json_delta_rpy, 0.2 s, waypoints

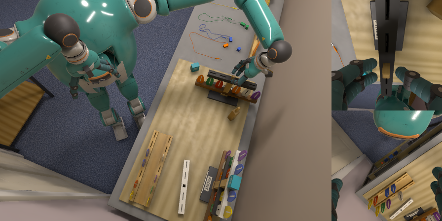R 263 -15 381, 0 0 -100, -19 98 0, 126, tips 0 -75 146, 12 74 147, -12 74 147. L 349 515 186, -27 -23 -93, 69 -72 -3, 26, tips 0 21 145, 12 -22 146, -12 -21 146. Base. Camera 664 57 985, -34 15 -93, 41 91 -1

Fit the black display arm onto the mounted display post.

{"right": {"position": {"x": 0.8, "y": -0.2, "z": -0.2}, "rotation": {"roll": 0.5, "pitch": -0.5, "yaw": -0.4}}, "left": {"position": {"x": 4.6, "y": -9.7, "z": 33.0}, "rotation": {"roll": 0.8, "pitch": 0.4, "yaw": -0.1}, "grip": 0.32, "thumb": {"thumb_x": 0.0, "thumb_y": 8.0, "thumb_z": 0.0}, "index": {"index_x": 0.0, "index_y": -7.0, "index_z": 0.0}, "middle": {"middle_x": 0.0, "middle_y": -7.9, "middle_z": 0.0}}, "base": {"forward": -0.1, "left": -0.1, "turn_left": 0.0}}
